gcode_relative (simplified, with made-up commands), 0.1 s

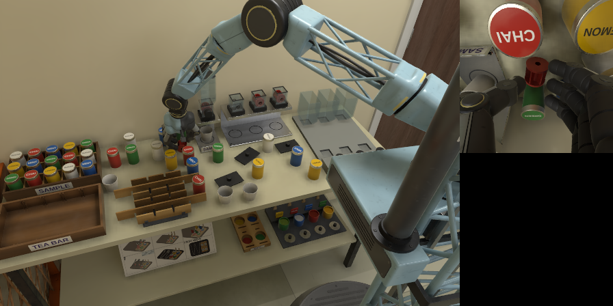R 710 572 62, 32 -1 -95, 0 100 -1, 30, tips 0 -28 176, 30 25 178, 0 25 178, -30 25 178. Base. Camera -402 600 962, 73 -15 -66, -19 -98 1

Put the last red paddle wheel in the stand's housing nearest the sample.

G91 G1 X0.2 Y0.0 Z-6.4 A0.2 B-0.2 C0.1 S29.5
M100 (thumb) 0.0 1.4 0.3
